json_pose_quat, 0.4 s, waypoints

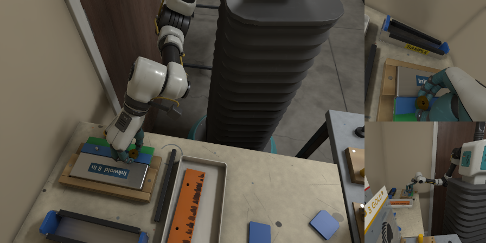R 430 -412 56, 0 0 -100, 77 -64 0, 18, tips 15 29 125, 24 63 126, 6 61 125, -10 43 56, -22 42 51. Base. Camera 707 -260 610, -57 -3 -82, -3 100 -2
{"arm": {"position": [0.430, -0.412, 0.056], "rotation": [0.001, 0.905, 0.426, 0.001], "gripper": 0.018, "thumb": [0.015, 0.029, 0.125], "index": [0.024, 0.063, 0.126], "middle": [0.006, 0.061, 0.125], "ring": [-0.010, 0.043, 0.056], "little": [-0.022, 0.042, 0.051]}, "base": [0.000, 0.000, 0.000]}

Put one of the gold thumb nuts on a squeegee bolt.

{"arm": {"rotation": [0.000, 0.905, 0.425, 0.002], "gripper": 0.022, "thumb": [0.015, 0.026, 0.125], "index": [0.024, 0.066, 0.126], "middle": [0.006, 0.064, 0.125], "little": [-0.021, 0.041, 0.051]}}
